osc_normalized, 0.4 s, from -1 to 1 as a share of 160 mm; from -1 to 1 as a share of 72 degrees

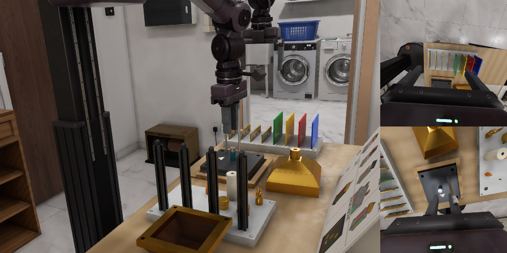R 432 3 103, 0 0 -100, -13 -99 0, 25. L 433 279 226, 0 0 -100, 100 0 0, 110. Base. Camera 758 -798 376, -47 83 -29, 88 47 -6

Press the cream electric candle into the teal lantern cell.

[0.057, -0.477, 0.066, -0.001, 0.004, 0.000, 0.43, 0.000, -0.003, 0.001, 0.000, 0.000, 0.000, -1.00, 0.000, 0.000, 0.000]
